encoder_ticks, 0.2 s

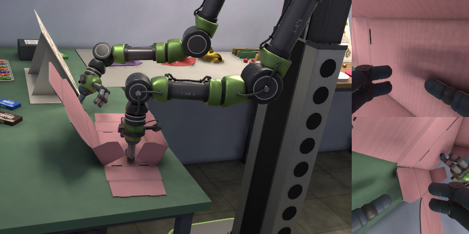R joints 22 8 72 40 -63 -146, 551 -215 49, 14 88 -45, -66 42 62, 45, tips 0 -32 129, 12 30 130, -12 30 130. L joints -17 9 79 -2 -88 -81, 489 7 18, -8 -61 -79, 12 78 -62, 39, tips 0 26 126, 12 -31 130, -12 -30 131. Torso joints 688. Base. Camera 897 1184 650, -40 -83 -38, -92 38 13
2301,2145,2872,2505,1329,384,45,0,-32,129,12,30,130,-12,30,130,1849,2153,2945,2027,1049,1128,39,0,26,126,12,-31,130,-12,-30,131,688,0,0,2048

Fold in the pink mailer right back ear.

2299,2145,2871,2504,1330,387,45,0,-32,129,12,30,131,-12,31,130,1851,2153,2933,2035,1058,1126,54,0,41,132,12,-30,131,-12,-31,131,688,0,0,2048
